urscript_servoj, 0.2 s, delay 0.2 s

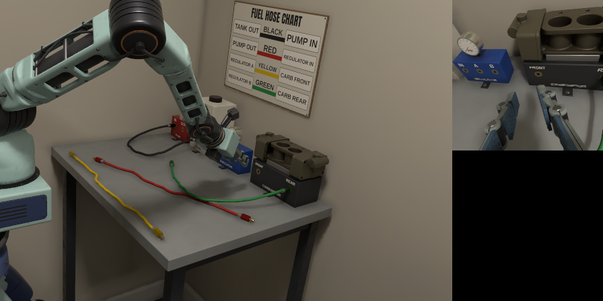R joints 60 52 54 117 -8 -13 132, 656 -51 110, 77 27 -58, 36 -93 5, 32. Torso joints 359. Base. Camera -186 -954 580, 62 71 -34, 77 -62 12
servoj([1.0493, 0.9011, 0.9417, 2.0401, -0.1425, -0.2301, 2.2988])
rq_move(196)
set_torso([0.359])
set_base([0.000, 0.000, 0.0000])

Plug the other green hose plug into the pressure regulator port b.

servoj([1.0566, 0.9885, 1.0541, 2.0762, -0.2170, -0.1147, 2.2202])
set_base([0.000, 0.000, -0.0001])
